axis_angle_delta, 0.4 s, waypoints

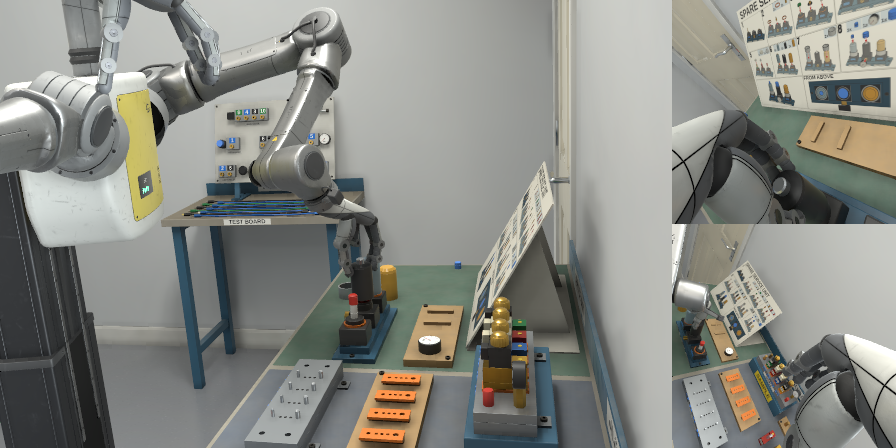R 265 -423 522, 0 0 -100, 94 34 0, 104, tips 9 -10 133, 25 112 135, 7 113 135, -11 113 131. L 502 -16 141, 1 0 -100, -76 -64 0, 35, tips 14 -24 134, 26 -76 135, 7 -76 135, -11 -47 60. Base. Camera 464 -1282 535, 0 97 -24, 100 -2 -8

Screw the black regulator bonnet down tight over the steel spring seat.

right position: 0.0 0.0 0.0; thumb: 0.0 0.0 0.0; index: 0.0 0.0 0.0; ring: 0.0 0.0 0.0
left position: 0.0 0.0 -1.9; rotation: 0.78 0.14 -0.61 0.3; gripper: 2.1; thumb: 0.1 -1.0 -0.2; index: -0.1 0.6 -0.1; middle: 0.0 0.5 -0.2; ring: 0.0 0.0 0.0
base: 0.0 0.0 0.0
